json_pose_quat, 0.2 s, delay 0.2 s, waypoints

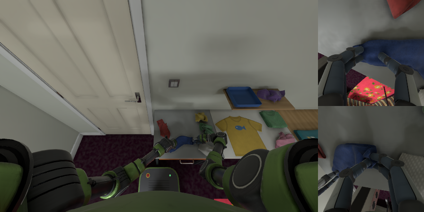R 394 -323 828, 9 37 -92, -22 -90 -38, 0, tips 0 -5 145, 12 7 146, -12 7 147. L 339 -105 820, 0 0 -100, 52 -85 0, 33, tips 0 25 146, 12 -25 147, -12 -25 147. Base. Head 0 55. Camera 105 -2 1798, 57 0 -82, 0 -100 0
{"right": {"position": [0.394, -0.323, 0.828], "rotation": [0.192, -0.974, 0.115, -0.023], "gripper": 0.000, "thumb": [0.000, -0.005, 0.145], "index": [0.012, 0.007, 0.146], "middle": [-0.012, 0.007, 0.147]}, "left": {"position": [0.339, -0.105, 0.820], "rotation": [0.002, 0.962, 0.272, -0.001], "gripper": 0.033, "thumb": [0.000, 0.025, 0.146], "index": [0.012, -0.025, 0.147], "middle": [-0.012, -0.025, 0.147]}, "base": [0.000, 0.000, 0.000], "head": [-0.002, 0.959]}

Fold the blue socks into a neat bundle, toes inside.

{"right": {"position": [0.394, -0.315, 0.828], "gripper": 0.001, "thumb": [0.000, 0.026, 0.125], "index": [0.012, -0.016, 0.134], "middle": [-0.012, -0.019, 0.132]}, "left": {"position": [0.338, -0.105, 0.818], "rotation": [0.001, 0.962, 0.273, 0.001], "gripper": 0.034, "thumb": [0.000, 0.027, 0.145], "index": [0.012, -0.025, 0.146], "middle": [-0.012, -0.026, 0.147]}}
